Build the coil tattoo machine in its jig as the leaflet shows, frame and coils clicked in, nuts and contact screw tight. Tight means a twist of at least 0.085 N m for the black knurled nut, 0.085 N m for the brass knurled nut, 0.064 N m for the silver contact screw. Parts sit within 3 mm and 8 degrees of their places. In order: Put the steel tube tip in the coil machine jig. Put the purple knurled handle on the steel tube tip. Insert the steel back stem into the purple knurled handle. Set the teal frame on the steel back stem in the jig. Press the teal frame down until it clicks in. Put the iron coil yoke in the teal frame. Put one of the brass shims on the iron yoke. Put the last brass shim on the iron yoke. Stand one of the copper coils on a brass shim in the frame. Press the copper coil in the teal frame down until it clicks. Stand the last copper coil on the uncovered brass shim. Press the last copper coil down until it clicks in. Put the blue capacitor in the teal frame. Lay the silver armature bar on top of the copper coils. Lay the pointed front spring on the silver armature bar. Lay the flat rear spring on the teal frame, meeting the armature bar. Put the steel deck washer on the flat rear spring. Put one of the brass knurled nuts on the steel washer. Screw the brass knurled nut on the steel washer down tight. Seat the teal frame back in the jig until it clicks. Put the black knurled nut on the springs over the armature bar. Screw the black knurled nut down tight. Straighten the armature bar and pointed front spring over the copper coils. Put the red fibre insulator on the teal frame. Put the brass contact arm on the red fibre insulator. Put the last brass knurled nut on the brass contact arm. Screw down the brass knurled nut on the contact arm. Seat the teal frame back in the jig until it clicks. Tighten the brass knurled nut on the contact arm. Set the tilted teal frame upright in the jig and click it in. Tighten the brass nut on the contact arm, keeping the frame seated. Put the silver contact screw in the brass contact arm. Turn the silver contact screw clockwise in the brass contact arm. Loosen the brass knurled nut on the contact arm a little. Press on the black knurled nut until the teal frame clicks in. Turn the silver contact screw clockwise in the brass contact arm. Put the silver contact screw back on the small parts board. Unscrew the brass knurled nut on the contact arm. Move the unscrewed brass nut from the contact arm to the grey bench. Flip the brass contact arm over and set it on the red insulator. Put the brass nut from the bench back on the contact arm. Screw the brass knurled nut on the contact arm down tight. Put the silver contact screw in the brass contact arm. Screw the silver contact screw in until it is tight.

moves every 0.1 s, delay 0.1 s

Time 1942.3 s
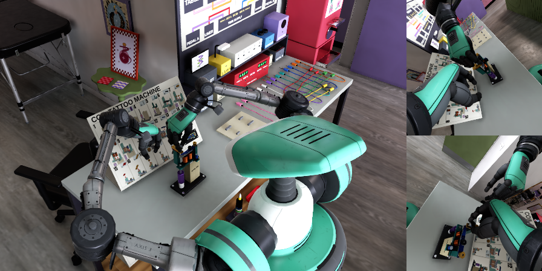C541 R478710483497600497420496440000t507536624i522557626m507545571r490541565l478540558e575688513 L455702467500600499440499420012t515472624i515434626m507457574r490459566l479461559e438671368

Rt509506497i495493497
Rt509507498
Ri499492498
Rt505498500i499501500
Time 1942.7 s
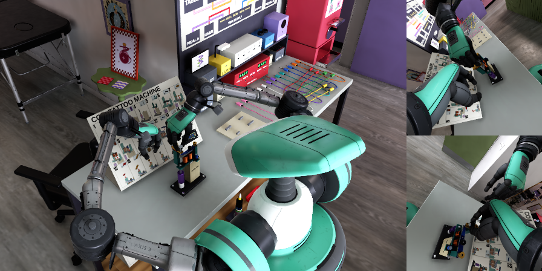C541 R477710483497600497420496440003t511534624i516559626m507545571r490541565l478540558e575688513 L455702467500600499440499420012t515472624i515434626m507457574r490459566l479461559e438671368

Rt505495500i499504500
Rt504494500i499505499
Rt498497500i503503500
Rt491500500i508500500
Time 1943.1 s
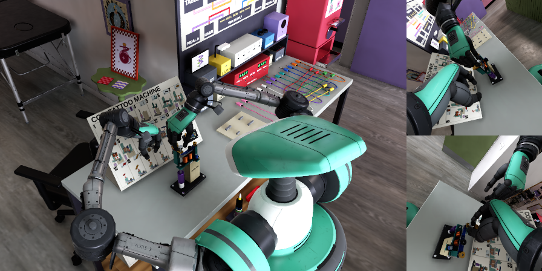C541 R478710483497600497420496440009t516529624i515563625m507545571r490541565l478540558e575688513 L455702467500600499440499420012t515472624i515434626m507457574r490459566l479461559e438671368

Rt488504500i512496500
Rt489506500i510494500
Rt495507500i504493500
Rt502508500i498492499
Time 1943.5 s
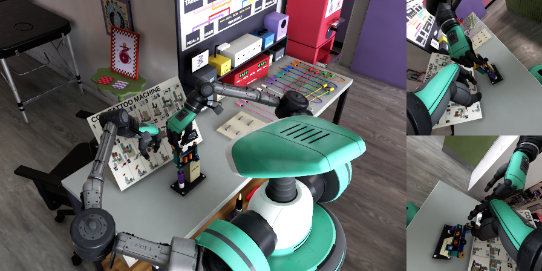C541 R477710483497600497420496440004t503533624i528559626m507545571r490541565l478540558e575688513 L455702467500600499440499420012t515472624i515434626m507457574r490459566l479461559e438671368

Rt507509499i495491498
Rt508506500
hold
Rt507504499i496495498
Rt508504499
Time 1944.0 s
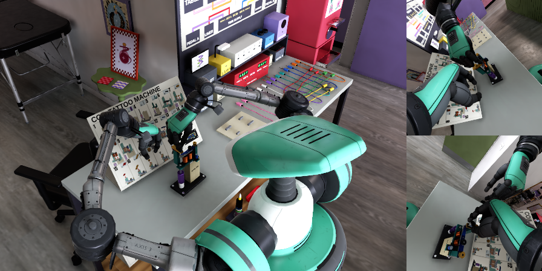C541 R478710483497600497420496440000t506537624i525555626m507545571r490541565l478540558e575688513 L455702467500600499440499420012t515472624i515434626m507457574r490459566l479461559e438671368

Rt508505498i495495497
Rt509506498i496494497
Rt509506497i496494497
Rt509507498i496493498
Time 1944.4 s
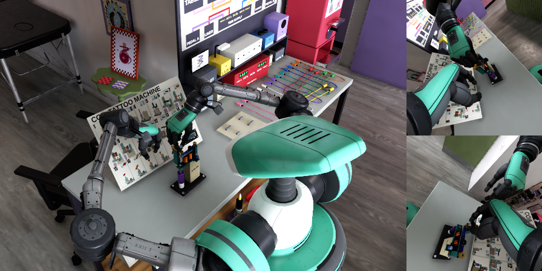C541 R477710483497600497420496440001t509535624i520558626m507545571r490541565l478540558e575688513 L455702467500600499440499420012t515472624i515434626m507457574r490459566l479461559e438671368

Rt509507498
Rt506499500i498500500
Rt505496500i499503499
Rt505494500i500505499
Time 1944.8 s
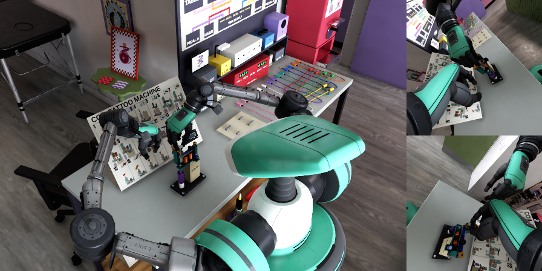C541 R477710483497600497420496440005t513533624i515560626m507545571r490541565l478540558e575688513 L455702467500600499440499420012t515472624i515434626m507457574r490459566l479461559e438671368

Rt500496500i501503500
Rt493499500i506501500
Rt488503500i510497500
R500500500t487506500i511494500
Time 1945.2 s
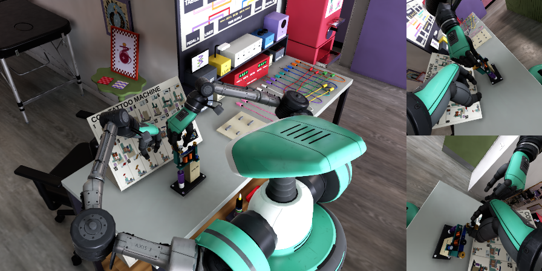C541 R477710483497600497420496440009t509529624i521562626m507545571r490541565l478540558e575688513 L455702467500600499440499420012t515472624i515434626m507457574r490459566l479461559e438671368

Rt493507500i507494500
Rt500508500i501493499
Rt506509499i496491498
Rt508508499i495491498
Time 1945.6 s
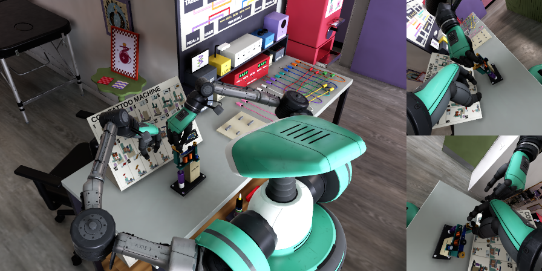C541 R478710483497600497420496440000t504538624i527554625m507545571r490541565l478540558e575688513 L455702467500600499440499420012t515472624i515434626m507457574r490459566l479461559e438671368

Rt507504500i496495499
Rt507504499
Rt507504499i496495498
Rt508505498i496495497
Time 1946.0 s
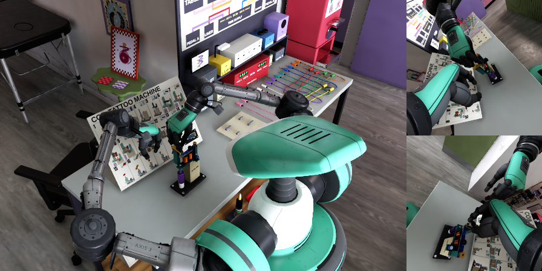C541 R478710483497600497420496440000t506537624i524555626m507545571r490541565l478540558e575688513 L455702467500600499440499420012t515472624i515434626m507457574r490459566l479461559e438671368

Rt508505498i495495497
Rt509506498i495494497
Rt509506498
Rt509507498i497493498
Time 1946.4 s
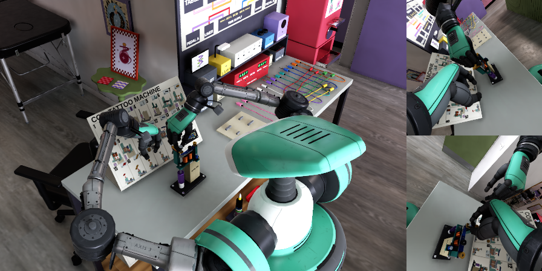C541 R477710483497600497420496440002t510535624i518559626m507545571r490541565l478540558e575688513 L455702467500600499440499420012t515472624i515434626m507457574r490459566l479461559e438671368

Rt508507498i499492498
Rt506497500i499502500
Rt505494500i500504500
Rt503495500
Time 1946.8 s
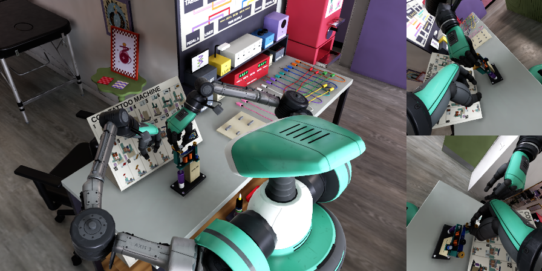C541 R477710483497600497420496440005t514532624i515560626m507545571r490541565l478540558e575688513 L455702467500600499440499420012t515472624i515434626m507457574r490459566l479461559e438671368

Rt496497500i504502500
Rt490501500i508499500
Rt487505500i511496500
Rt491507500i509494499
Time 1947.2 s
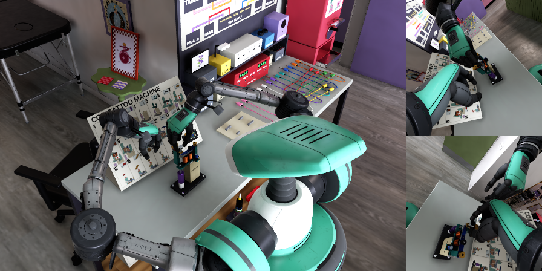C541 R478710483497600497420496440009t509530624i522562626m507545571r490541565l478540558e575688513 L455702467500600499440499420012t515472624i515434626m507457574r490459566l479461559e438671368

Rt497507500i503494499
Rt504508499i498492498
Rt507509499i495491498
Rt507505500i496494499
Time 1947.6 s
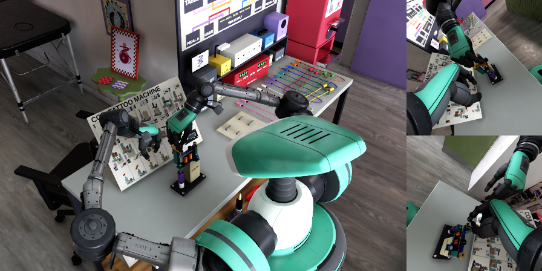C541 R478710483497600497420496440000t504538624i526555625m507545571r490541565l478540558e575688513 L455702467500600499440499420012t515472624i515434626m507457574r490459566l479461559e438671368

Rt507504500
Ri497495498
hold
Rt507505499i497495498
Rt507505498
Ri497494498
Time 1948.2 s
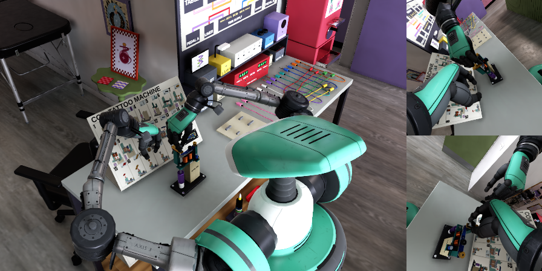C541 R478710483497600497420496440000t507536624i523556626m507545571r490541565l478540558e575688513 L455702467500600499440499420012t515472624i515434626m507457574r490459566l479461559e438671368

Rt507506498i497494497
hold
Rt501499500i499501499
Rt500496500i501503500
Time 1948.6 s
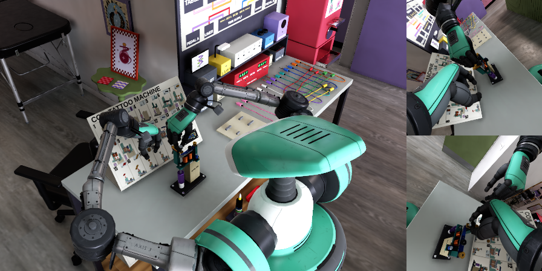C541 R477710483497600497420496440001t508535624i521558626m507545571r490541565l478540558e575688513 L455702467500600499440499420012t515472624i515434626m507457574r490459566l479461559e438671368

Rt499495500i502504500
Rt498497500i503502500
Rt496500500i504500500
Rt495503500i505497500
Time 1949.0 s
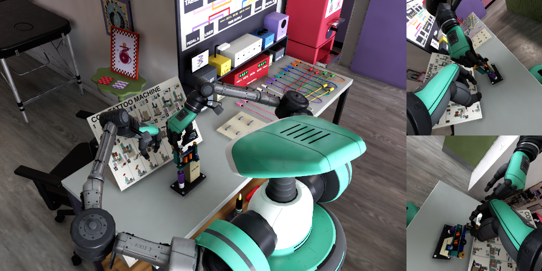C541 R477710483497600497420496440008t507531624i523561626m507545571r490541565l478540558e575688513 L455702467500600499440499420012t515472624i515434626m507457574r490459566l479461559e438671368

Rt495504500i505496500
Rt498505500i502495500
Rt503507500i498494499
Rt507509499i495491498
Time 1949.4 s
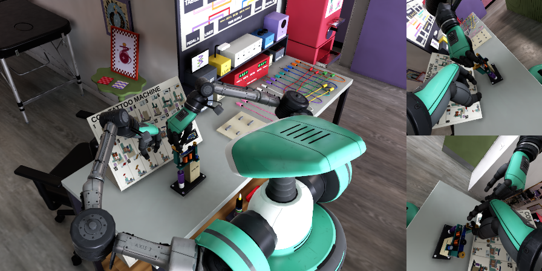C541 R477710483497600497420496440000t503536624i528556626m507545571r490541565l478540558e575688513 L455702467500600499440499420012t515472624i515434626m507457574r490459566l479461559e438671368

Rt507508499i495492498
Rt507504499i497495498
Ri497495498
hold
hold
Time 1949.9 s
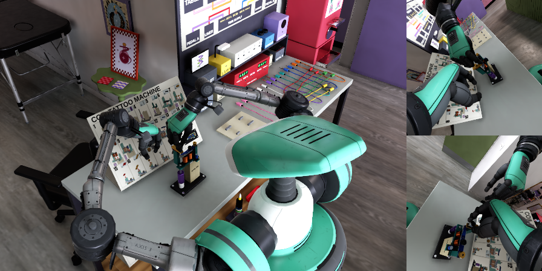C541 R478710483497600497420496440000t506537624i525555626m507545571r490541565l478540558e575688513 L455702467500600499440499420012t515472624i515434626m507457574r490459566l479461559e438671368

hold
Rt506505499
Ri498495498
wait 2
Rt502505499i499495498
Rt499500500i502500499
Rt496497500i503503500
Rt498496500i501504500
Rt502495500i497505500
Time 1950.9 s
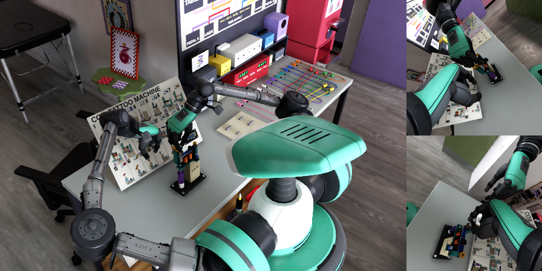C541 R478710483497600497420496440001t504535624i526558626m507545571r490541565l478540558e575688513 L455702467500600499440499420012t515472624i515434626m507457574r490459566l479461559e438671368

Rt508495500i493505500
Rt510496500i491504500
Rt499500500i501500500
Rt501500500i498501500m500499502
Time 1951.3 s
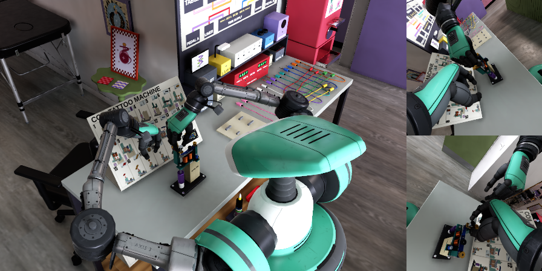C541 R477710483497600497420496440009t511530624i519563626m507545571r490541565l478540558e575688513 L455702467500600499440499420012t515472624i515434626m507457574r490459566l479461559e438671368

Rt503499501i497501500m499499503r500499501l500499501
hold
Rt504496500i497504500 Lt500501500i500499500
Rl501500501
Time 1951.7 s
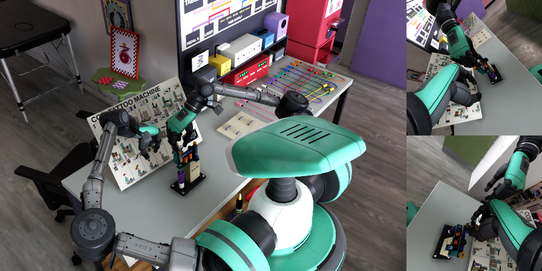C541 R477710483497600497420496440010t514529625i516564626m506544574r490540566l478539558e575688513 L455702467500600499440499420012t515472624i515434626m507457574r490459566l479461559e438671368

hold
Rt500499500
R500493500
R501482501
